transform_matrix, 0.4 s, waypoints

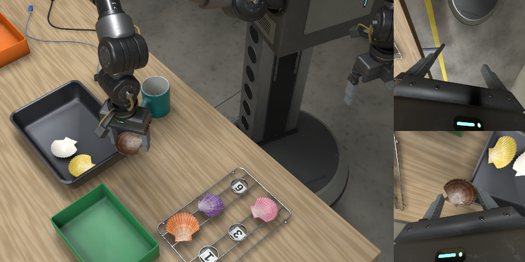R 214 -636 97, 1 1 -100, -66 -75 -1, 75. L 380 -72 193, 0 0 -100, 0 100 0, 110. Base. Camera 997 -795 1111, -57 25 -78, 41 91 -1
right matrix: 0.748 -0.663 0.008 0.214 -0.663 -0.748 0.008 -0.636 0.001 -0.012 -1.000 0.097; gripper: 0.075
left matrix: -1.000 0.000 0.000 0.380 0.000 1.000 0.002 -0.072 0.000 0.002 -1.000 0.193; gripper: 0.110
base: 0.000 0.000 0.000

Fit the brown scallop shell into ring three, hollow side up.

right matrix: 0.748 -0.663 0.033 0.355 -0.664 -0.747 0.032 -0.560 0.003 -0.046 -0.999 0.082; gripper: 0.071
left matrix: -1.000 0.000 0.000 0.380 0.000 1.000 0.001 -0.072 0.000 0.001 -1.000 0.194
